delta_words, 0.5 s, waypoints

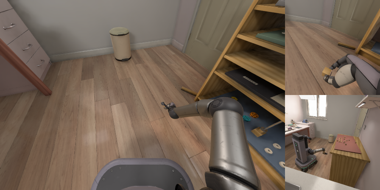R 194 674 478, -39 82 42, 73 0 68, 8, tips 13 25 104, 13 52 105, 6 38 53, -8 36 48. Base. Head 0 48. Camera 757, 0 74 67, 100 0 0

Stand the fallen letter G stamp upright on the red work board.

R right 0 close 8t501509497i501489496m500500499r500501499 B497500490
